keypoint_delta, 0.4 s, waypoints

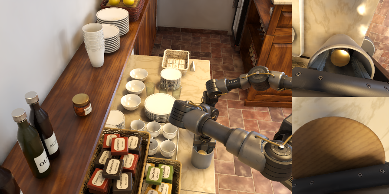R 354 1201 1183, 0 100 1, -20 -1 98, 108. L 295 1186 945, 0 100 0, 99 0 -14, 64. Camera 1255, 0 64 77, 100 0 0

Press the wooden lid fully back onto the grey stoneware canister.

R495418457499501509503501489 L504410468504499534495495530
